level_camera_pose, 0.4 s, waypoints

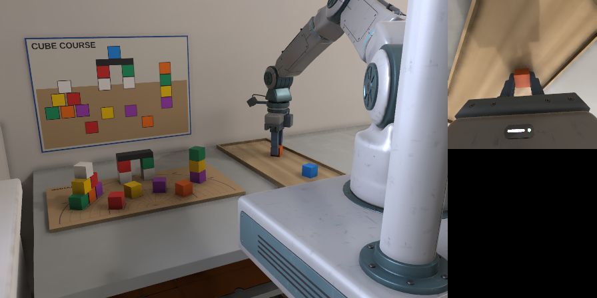R 162 357 1181, 1 100 1, 42 -1 91, 29. Base. Camera 382, 0 29 96, 100 1 0
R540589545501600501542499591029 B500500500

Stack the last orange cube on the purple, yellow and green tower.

R537587541500600501542499591000
